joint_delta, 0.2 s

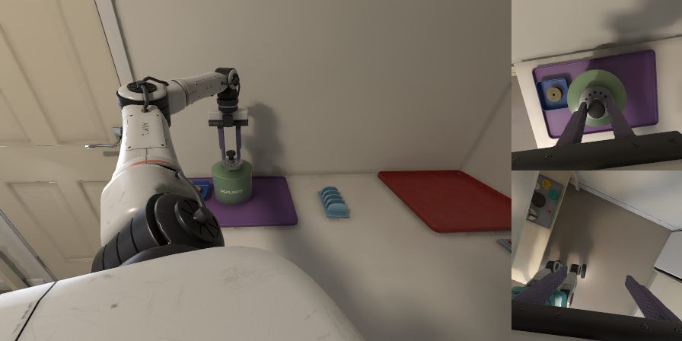R joints -11 136 37 90 -43 105 -153, 372 -334 401, 0 0 -100, 0 -100 0, 128. L joints 41 108 -47 57 -77 94 -150, 204 766 179, 0 0 -100, 97 -26 0, 42. Torso joints 360. Base. Head 73 30. Camera 96 87 514, 25 83 -50, 96 -28 0

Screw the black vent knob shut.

L490503504499506498614500 B500500500
